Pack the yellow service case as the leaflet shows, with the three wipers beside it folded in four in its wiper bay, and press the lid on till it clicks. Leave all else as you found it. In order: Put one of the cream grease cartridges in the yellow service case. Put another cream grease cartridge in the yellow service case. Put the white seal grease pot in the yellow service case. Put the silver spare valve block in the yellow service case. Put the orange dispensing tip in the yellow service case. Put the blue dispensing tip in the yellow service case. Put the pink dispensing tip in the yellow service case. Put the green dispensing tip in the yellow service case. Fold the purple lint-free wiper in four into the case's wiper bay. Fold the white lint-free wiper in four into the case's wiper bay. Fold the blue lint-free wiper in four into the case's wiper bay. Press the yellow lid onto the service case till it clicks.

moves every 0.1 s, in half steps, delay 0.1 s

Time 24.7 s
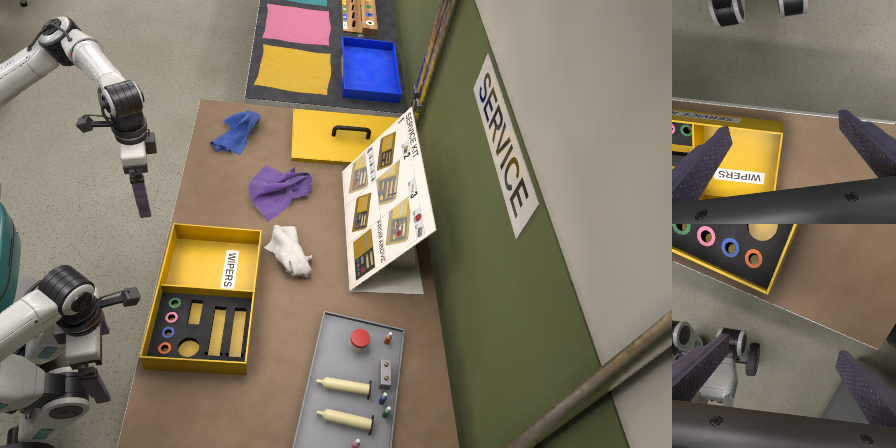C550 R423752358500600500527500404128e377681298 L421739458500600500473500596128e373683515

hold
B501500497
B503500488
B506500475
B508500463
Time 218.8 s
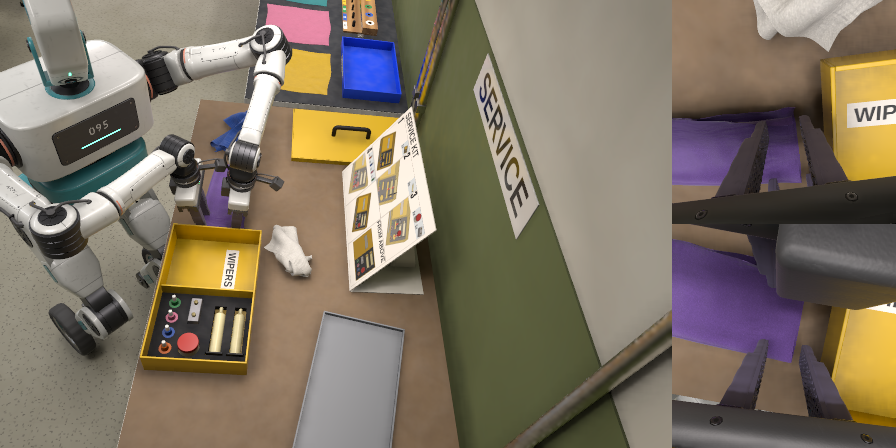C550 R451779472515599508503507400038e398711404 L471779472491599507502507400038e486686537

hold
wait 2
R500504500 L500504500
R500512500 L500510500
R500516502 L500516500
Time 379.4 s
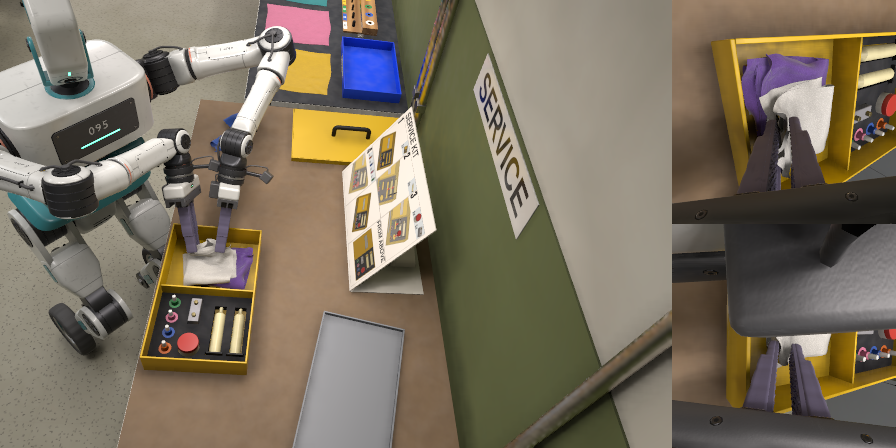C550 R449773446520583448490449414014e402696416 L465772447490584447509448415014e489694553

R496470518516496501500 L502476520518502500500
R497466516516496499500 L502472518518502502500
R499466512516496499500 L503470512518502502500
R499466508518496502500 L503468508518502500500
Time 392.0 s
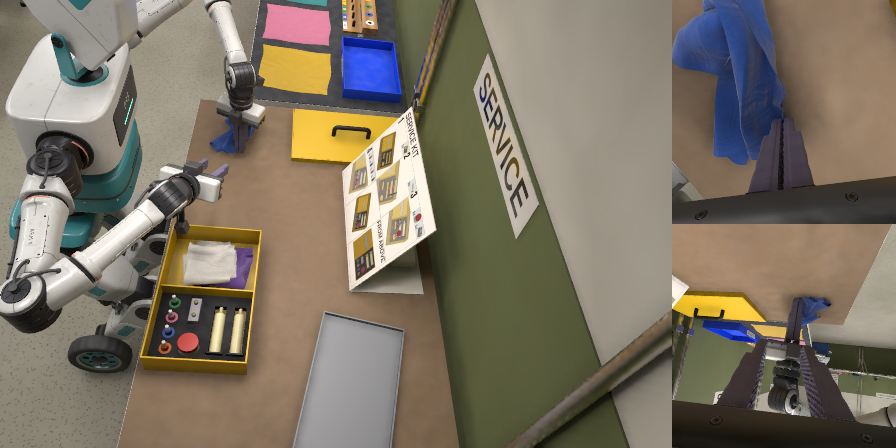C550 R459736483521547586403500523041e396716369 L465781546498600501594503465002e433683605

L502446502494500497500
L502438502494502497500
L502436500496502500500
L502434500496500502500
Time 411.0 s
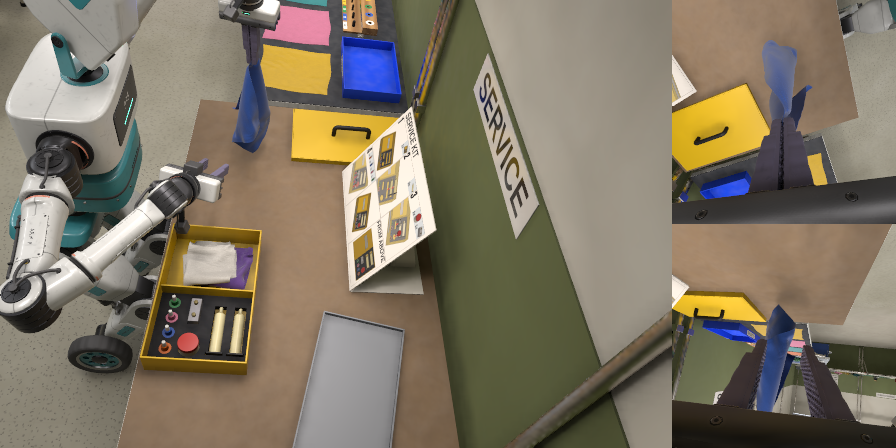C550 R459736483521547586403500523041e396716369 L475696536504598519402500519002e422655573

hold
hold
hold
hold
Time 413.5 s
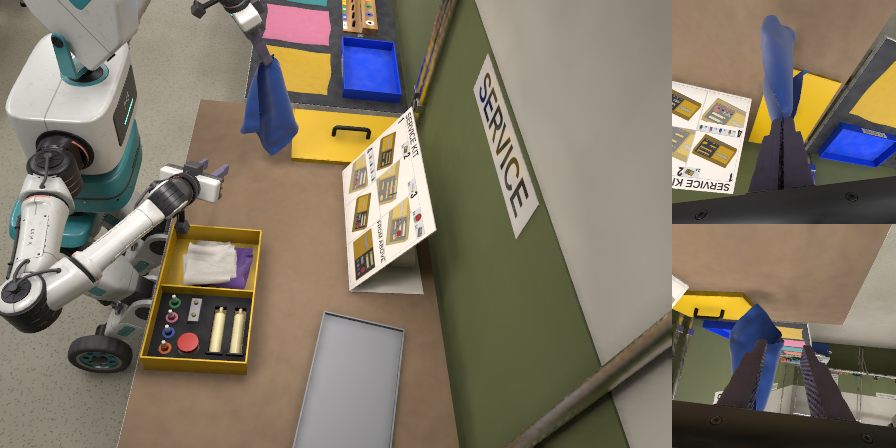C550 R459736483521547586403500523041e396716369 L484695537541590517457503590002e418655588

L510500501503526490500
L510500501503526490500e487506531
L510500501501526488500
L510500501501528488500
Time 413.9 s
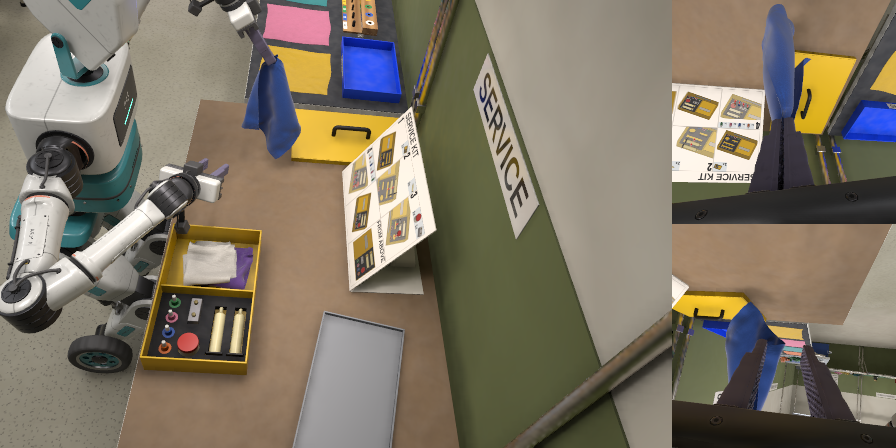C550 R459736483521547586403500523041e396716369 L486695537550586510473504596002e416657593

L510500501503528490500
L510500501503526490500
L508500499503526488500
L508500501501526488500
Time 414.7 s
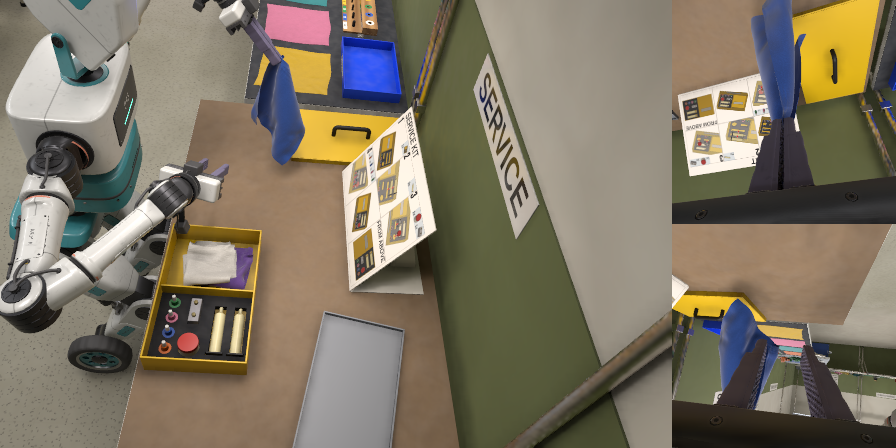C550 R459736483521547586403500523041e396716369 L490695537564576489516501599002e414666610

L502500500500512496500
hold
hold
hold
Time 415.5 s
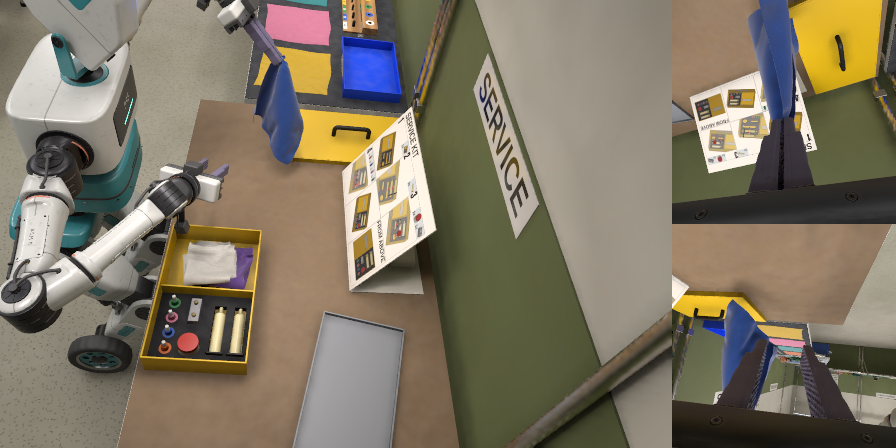C550 R459736483521547586403500523041e396716369 L491695537565574484523500597002e413667611

hold
hold
hold
hold
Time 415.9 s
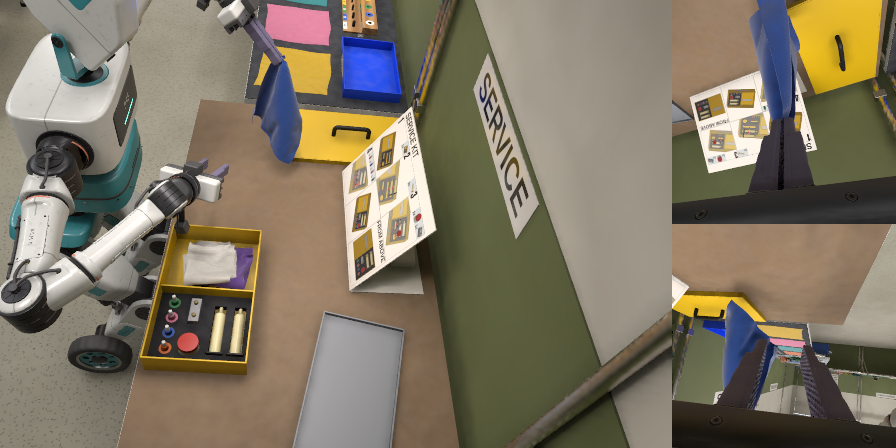C550 R459736483521547586403500523041e396716369 L491695537565574484523500597002e413667611

hold
hold
hold
hold
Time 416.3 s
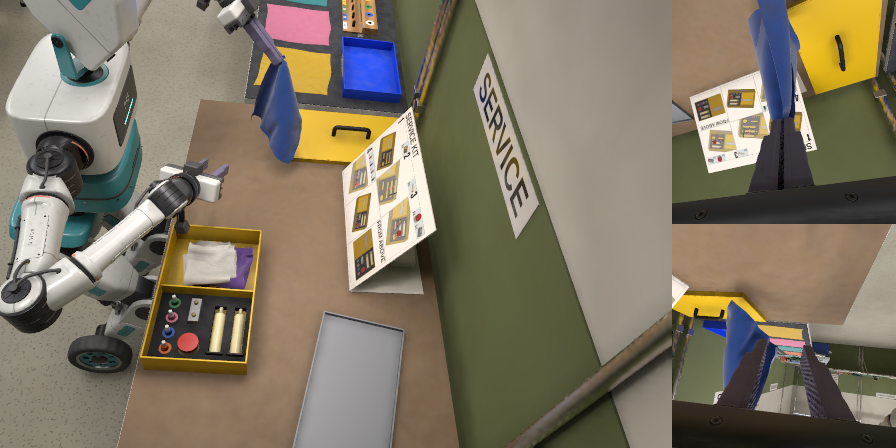C550 R459736483521547586403500523041e396716369 L491695537565574484523500597002e413667611

hold
hold
hold
hold
hold
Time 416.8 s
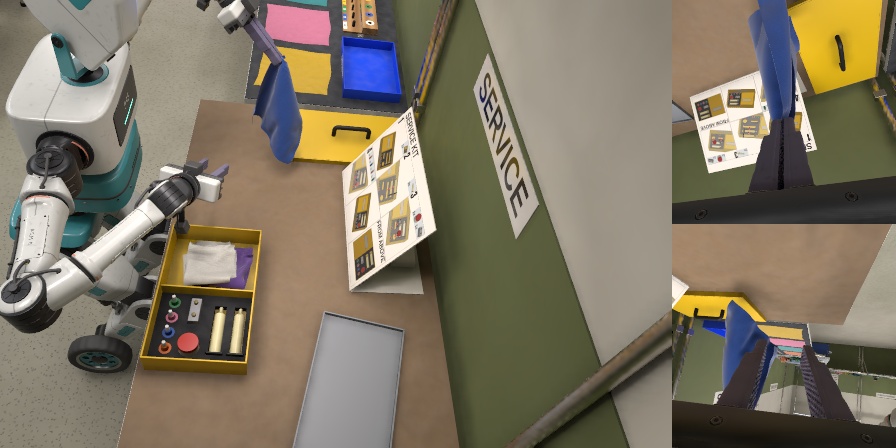C550 R459736483521547586403500523041e396716369 L491695537565574484523500597002e413667611

hold
hold
hold
hold
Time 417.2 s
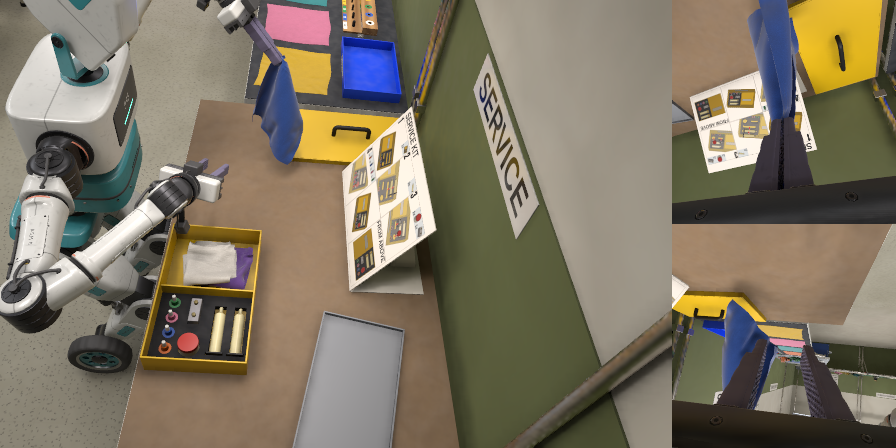C550 R459736483521547586403500523041e396716369 L491695537565574484523500597002e413667611

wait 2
R501502508502500500500
R504502518504498500497
R511504531506496499500
R516504542508496499500
R518506550510496499500
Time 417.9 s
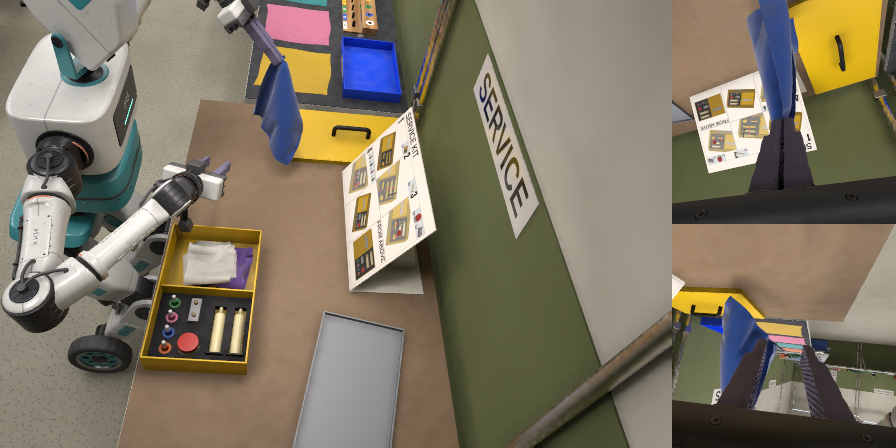C550 R460737488519544588402500521041e403717370 L491695537565574484523500597002e413667611

R518506552512496499500
R518506552512496497500
R518506552510496497500
R518506552510496497500
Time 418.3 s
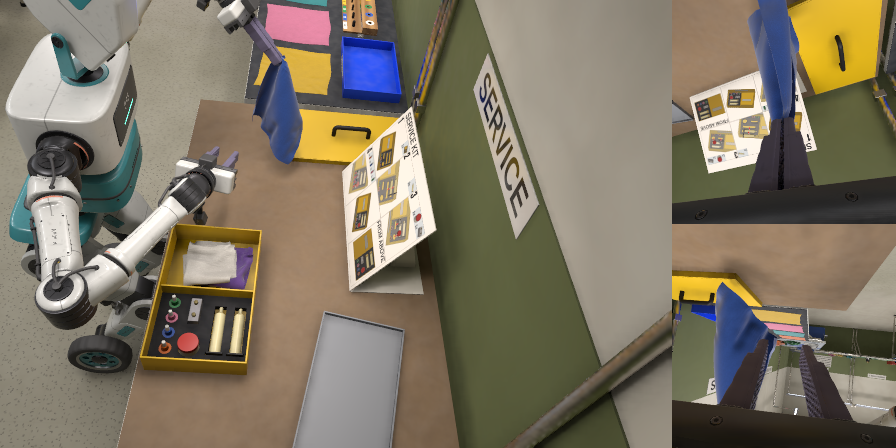C550 R464738498517537591402499518038e411719373 L491695537565574484523500597002e413667611

R520504552512496499496e548510524
R518506552512496499500
R518506552510496497495
R518506552510496497500
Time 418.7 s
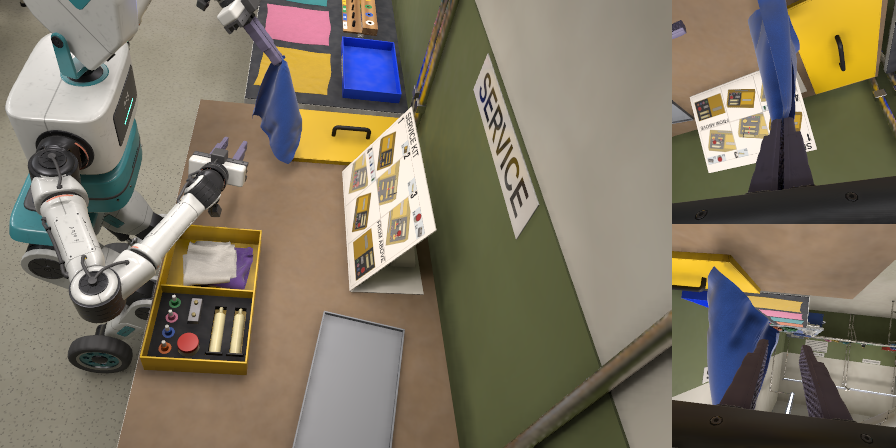C550 R468739511513528595401499514033e425723381 L491695537565574484523500597002e413667611

R518504552510496499500
R518506550510496499500
R516504546510496499500
R511504533508498499500
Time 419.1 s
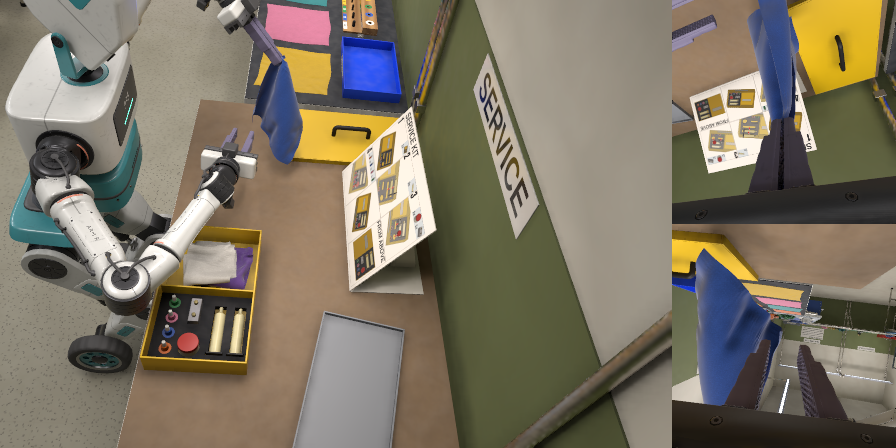C550 R472741522510521597401500511033e434730389 L491695537565574484523500597002e413667611

R508502521506500499500
hold
R502500502500500500500
hold
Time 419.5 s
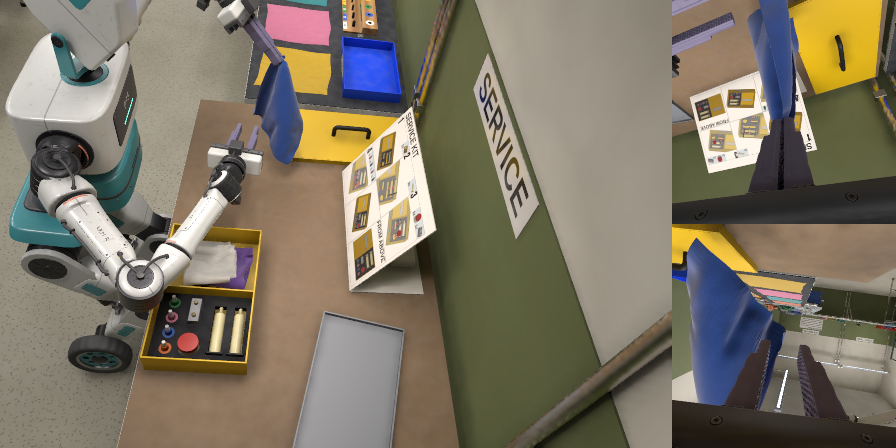C550 R474741526510517598400500510033e435732391 L491695537565574484523500597002e413667611

hold
R500500504
R499502510
R500504518
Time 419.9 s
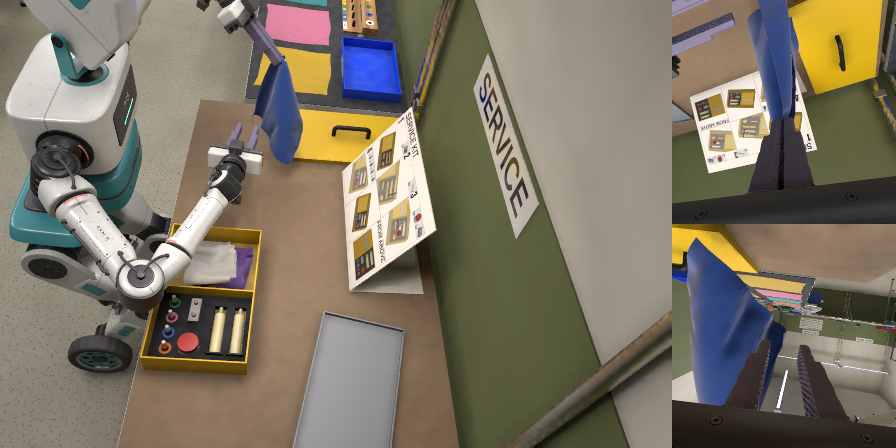C550 R474741526510517598400500510033e436732392 L491695537565574484523500597002e413667611

R502504524
R502504526
R502506528
R502506528
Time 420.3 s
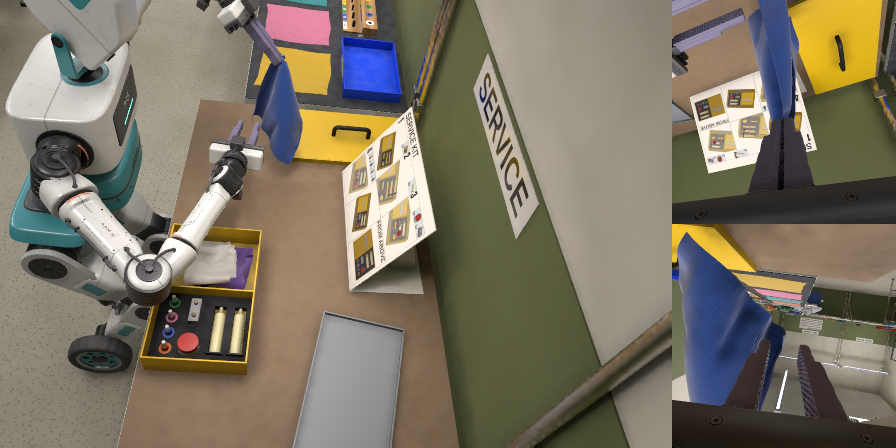C550 R474742531509518598400500510033e440731396 L491695537565574484523500597002e413667611

R504504528
R502504528
R502504528
R502504528
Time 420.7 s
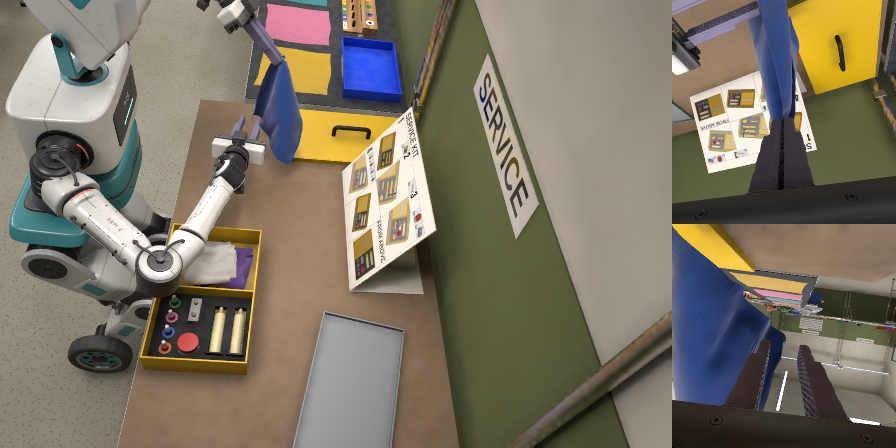C550 R474743538509517598400500510033e444730401 L491695537565574484523500597002e413667611

R501506530
R502506528
R502504526
R500502518
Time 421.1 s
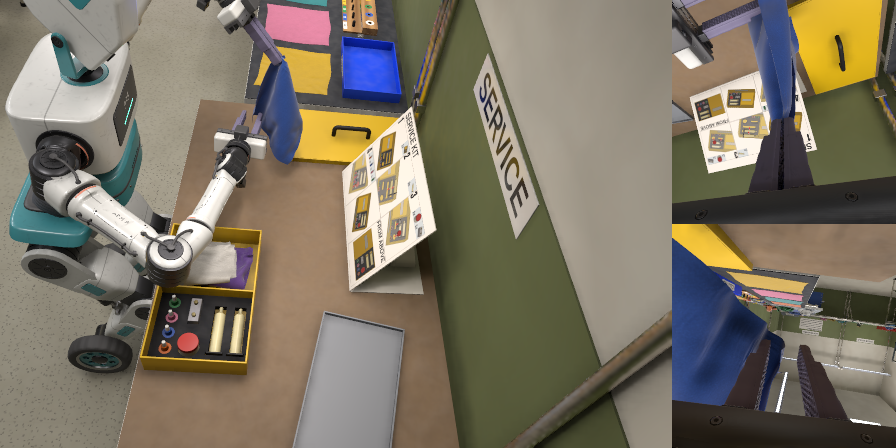C550 R475744544510517598400500510033e448728406 L491695537565574484523500597002e413667611

R501502512
hold
hold
hold
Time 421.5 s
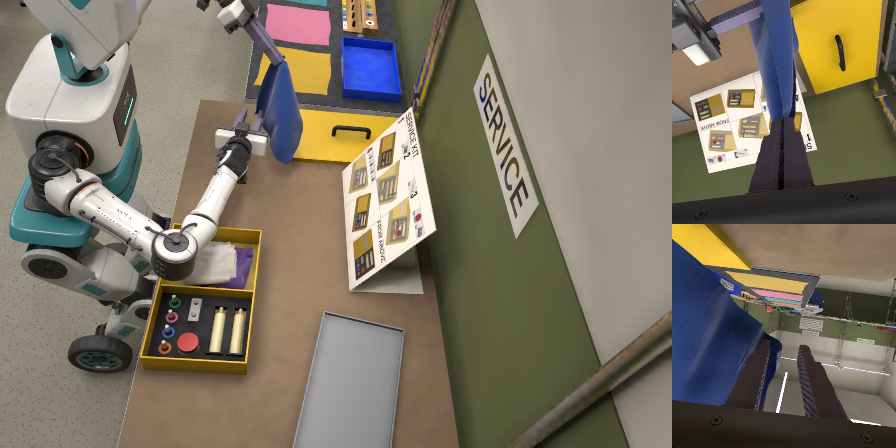C550 R475744546510517598400500510033e449727408 L491695537565574484523500597002e413667611

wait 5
R502500500500500500467
hold
hold
hold
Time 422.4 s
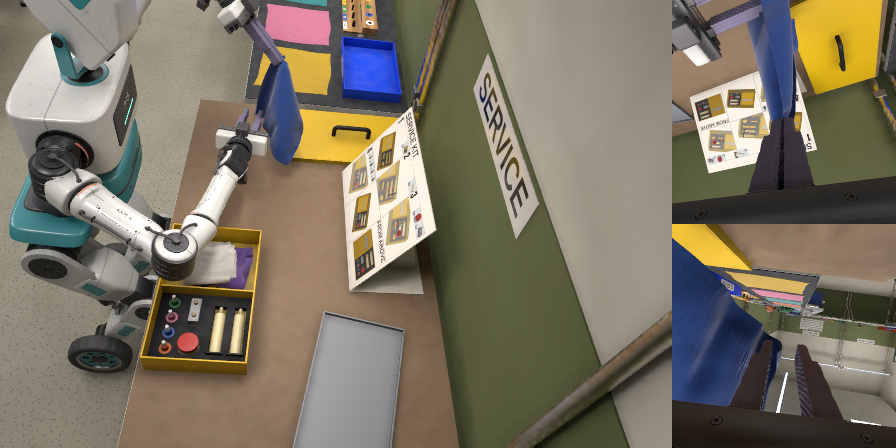C550 R475744546510518598400500510006e449727408 L491695537565574484523500597002e413667611

hold
hold
hold
hold
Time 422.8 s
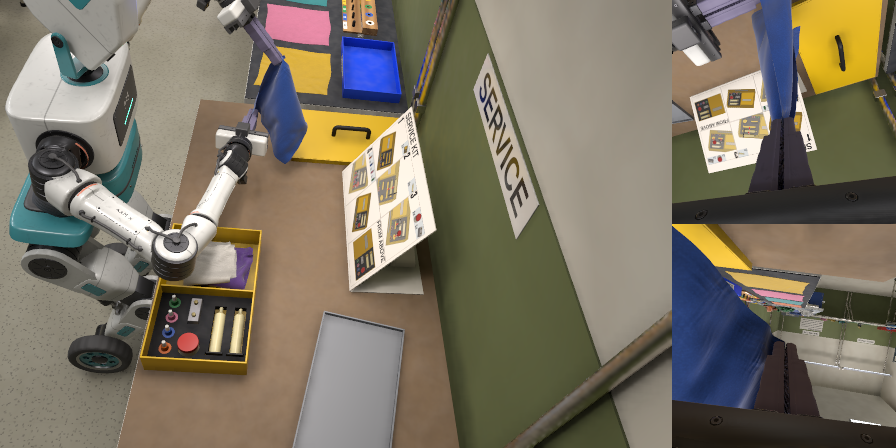C550 R475744546510517598400500510002e449727408 L491695537565574484523500597002e413667611

R504500500
R506500499
R506500499
R506500499
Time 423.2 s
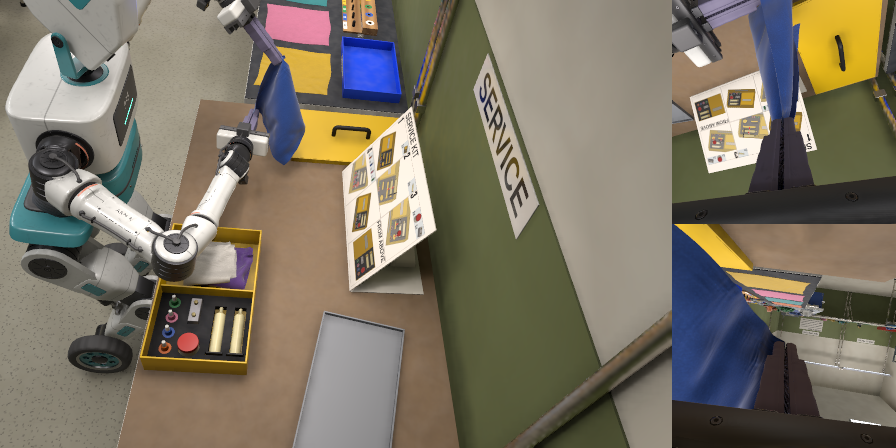C550 R476744546509518598400500510002e449728408 L491695537565574484523500597002e413667611

R504500500
hold
R502500500
hold
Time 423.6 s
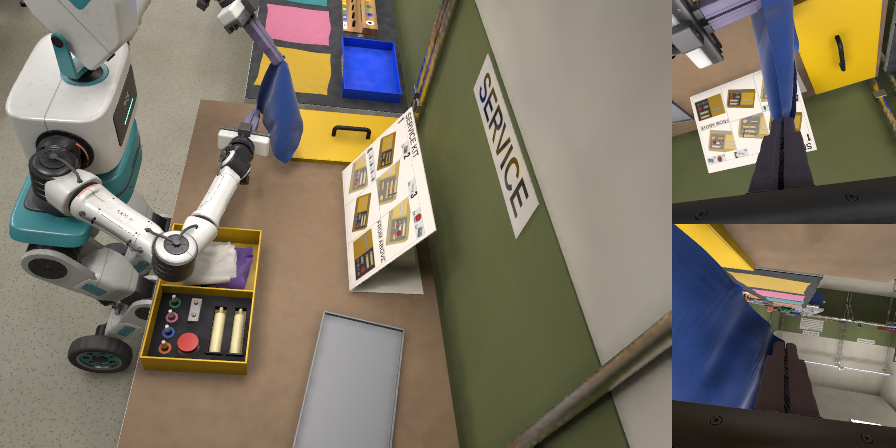C550 R477744546510517598400500510002e449729408 L491695537565574484523500597002e413667611

hold
hold
hold
hold
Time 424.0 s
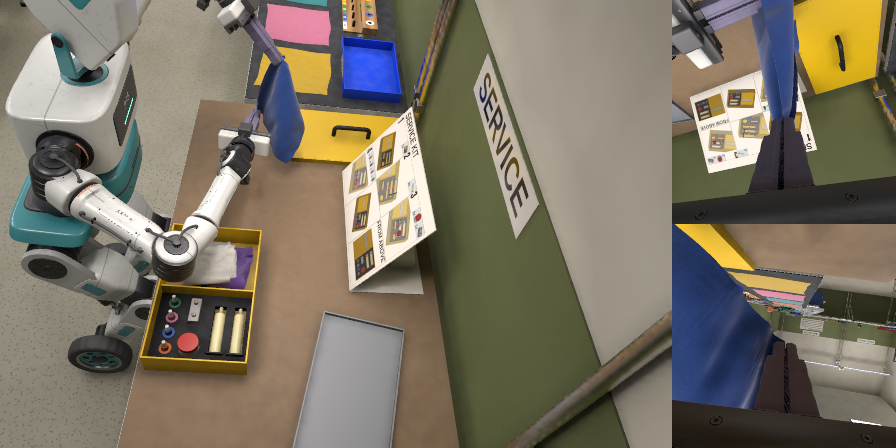C550 R477744546510517598400500510002e449729408 L491695537565574484523500597002e413667611

hold
hold
hold
hold
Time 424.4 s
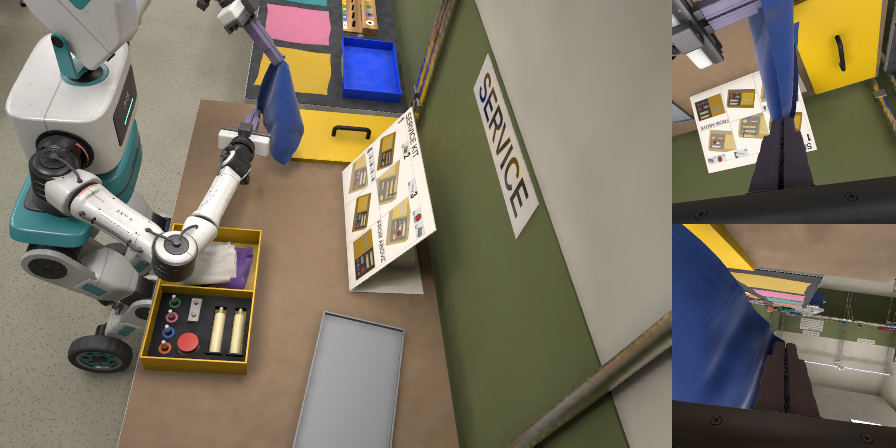C550 R477744546510517598400500510002e449729408 L491695537565574484523500597002e413667611

hold
hold
R500500498
R502500496498500500500 L500500500500498500500
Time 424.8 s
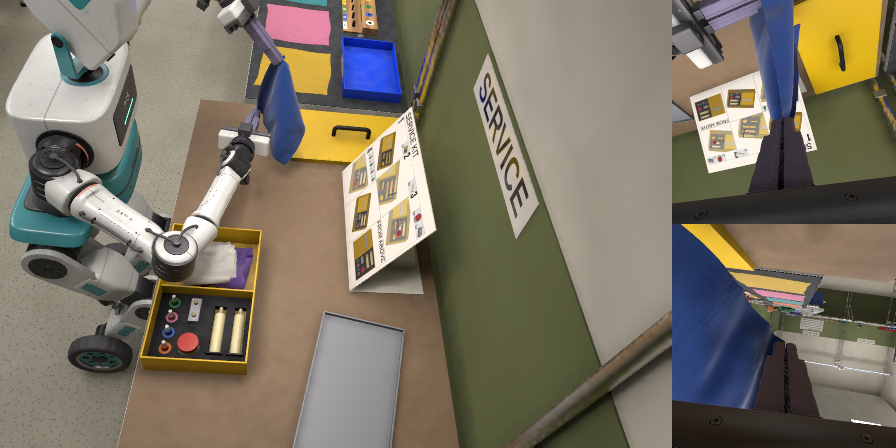C550 R477744546510518598400500510002e449729408 L491695537565574484523500597002e413667611

R503500490496500500500 L500500500502494502500
R501500486494500499500 L498498500502490504500
R500498480492498501500 L498498500501486506500
R498498478490498501500 L496498502501484506500e498480476
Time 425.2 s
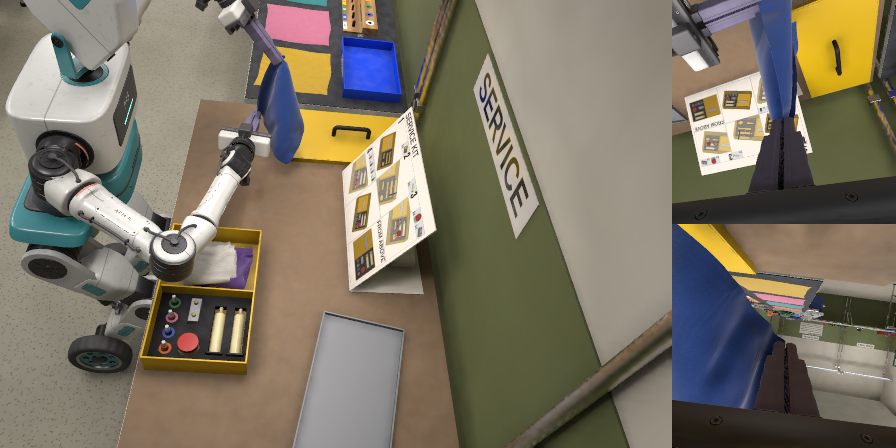C550 R477744543509522597400500509002e448726406 L491695537564576489516500599002e414665608

R500496472488498501500 L496498502501480506500
R499496468486498501500 L496498502499476508500
R499494464484498501500 L496498500499474510500
R501494464484500503500e488454481 L494500501501474510500e504488476
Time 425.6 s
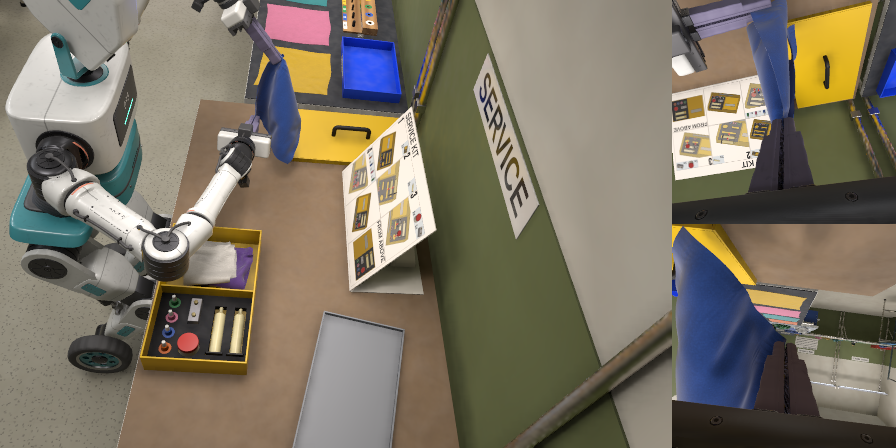C550 R477743536508531595400500508002e446718402 L490694538560580500499501600002e415660601

R501492462484498503500e487456483 L494498501499472510500e505480460
R499490464484498501500e487464485 L494498501499472510500
R499488462484498501500 L494498499499472510500
R499488464482498500500 L494500501499472510500
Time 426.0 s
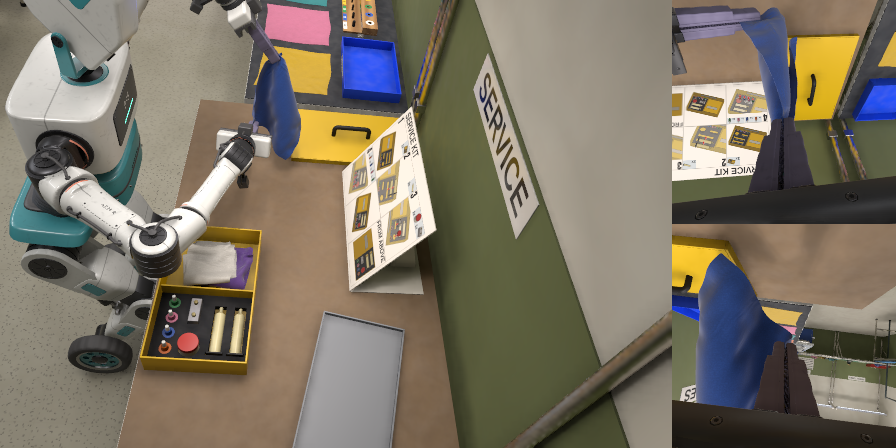C550 R477741528507543590400500507002e443710398 L488694538552584511479500598002e416656593

R501488464482498500500 L492500501497472512500
R501488464484498501500 L492500501495472510500
R501486464484498503500 L494502499495472510500
R501486466484498503500 L494502501495472510500
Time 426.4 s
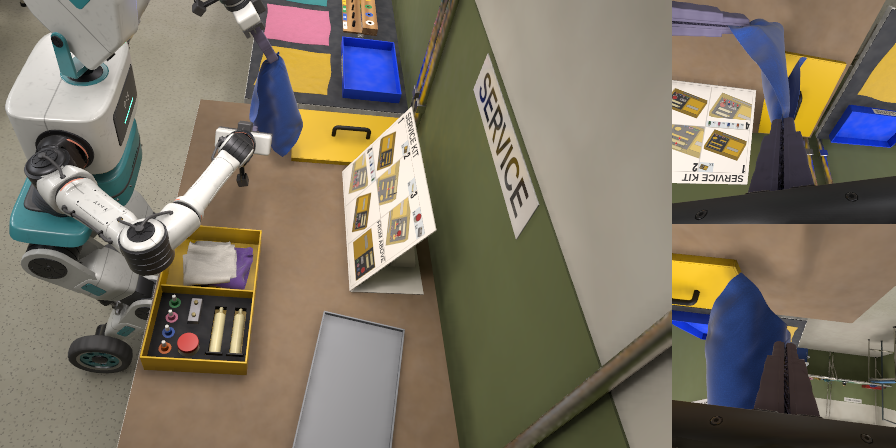C550 R477739521505553585400500506002e441706396 L487694538544588518461501592002e418655587

R501484466482498500500 L492502501495472510500
R499484468482498500500 L492500499495474508500
R499484468484498501500 L492502499495474508500
R501484468484498501500 L492504501493472509500
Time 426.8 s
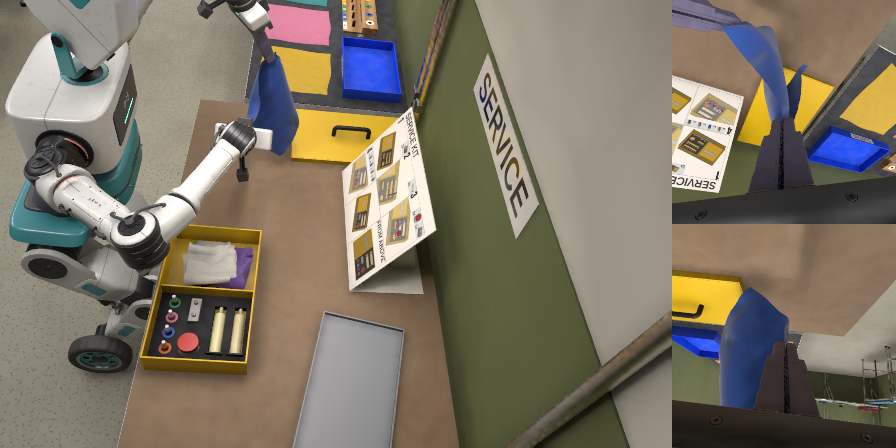C550 R477735513503564577400500504002e439699395 L485694538532592523441500580002e420655580

R501482468484498501500 L492504499493472509500
R499482470482498500500 L492504499493472507500e504502478
R499484470482498500500e493468507 L490504499493472507500e502502482
R501484470484500501500 L490506499491472507500
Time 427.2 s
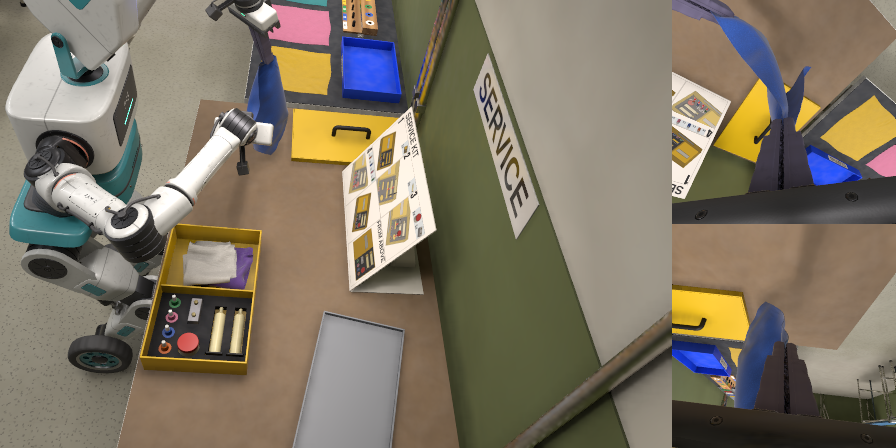C550 R477731506502573568400500503002e437694396 L483695538521595524425500566002e422655575

R500488472484498501500 L492512499492472505500
R500492474482498500500 L492516499492472505500
R500492474482498500500 L492518499492472505500
R500494474484498501500 L492522499490474505500
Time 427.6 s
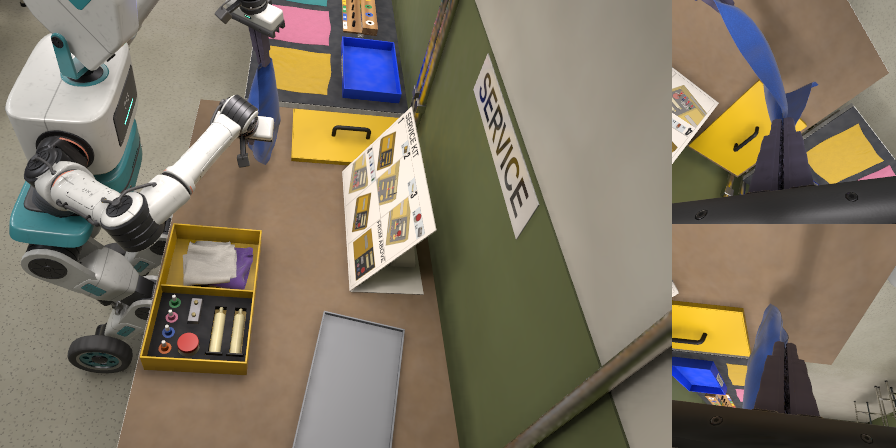C550 R477729500501581558400500502002e437689398 L481698538512597521413500549002e424657575

R498496474484498501500 L490524497490474505500
R498498476484498501500 L490524497490472505500
R500496476482498498500 L490524497490472503500
R500496478482498498500 L492526497490472503500
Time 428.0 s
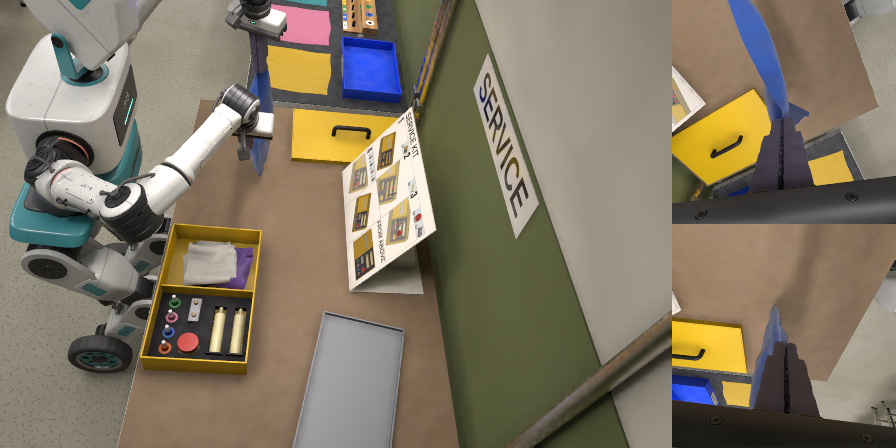C550 R476728495500587549400500501002e437686400 L480703537505599516405500532002e425658577

R500494480484498501500 L492524497490472503500
R500492480484498501500 L492524497490472503500e494500518
R500492480482498500500 L490522497490472501500
R500490482482498498500 L490520495488474501500
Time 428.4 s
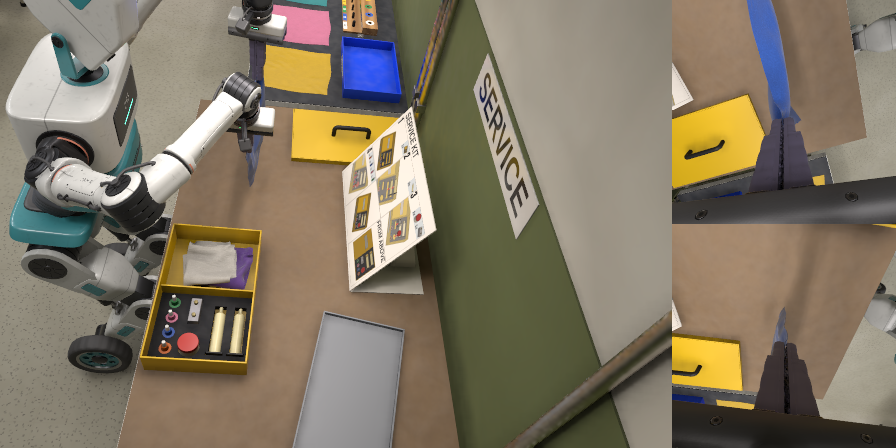C550 R476726490499593536400500499002e437681404 L477709537501600508400500509002e424659582

R501486484484500499500 L492520495488480501500
R499486484484500501500 L494518495490486501500
R499484486484498501500 L494514497490494499500
R499482488484498499500 L494512497490498499500
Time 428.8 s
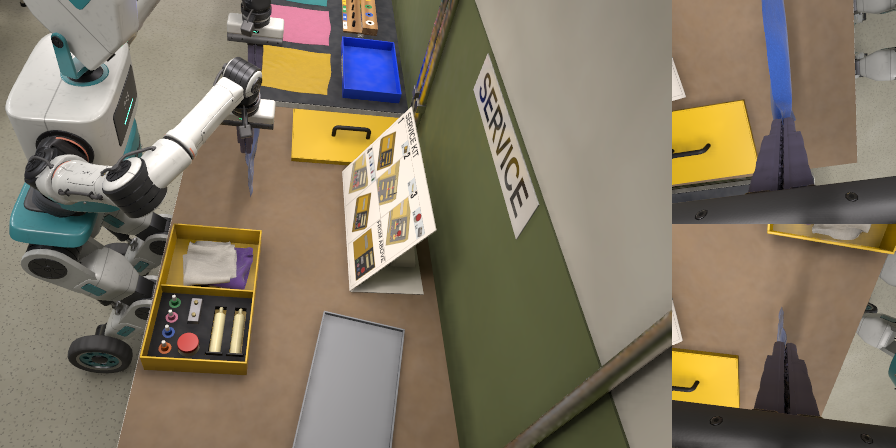C550 R476724487499597526400500499002e437678407 L476712536500600501400500498002e424660586

R501482490486498499500 L494508497492500499500
R499482492490498499500 L496506498494500499500
R499486494492500501500 L498504498494500499500
R500488496494500499500 L498502498
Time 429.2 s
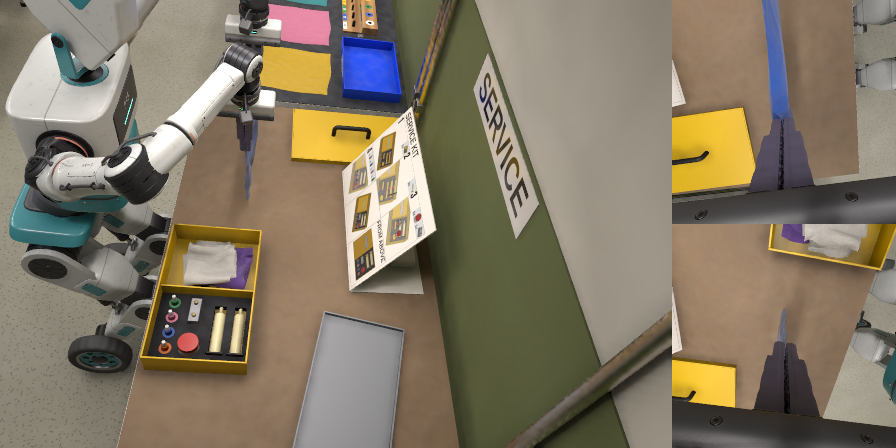C550 R476720485500599516400500498002e438674413 L475714535500600494400500497002e423661591

R500492498496500500500 L500500500498500500500
R500494498496500500500e495490508 L500500498498500500500
Re495492506
hold
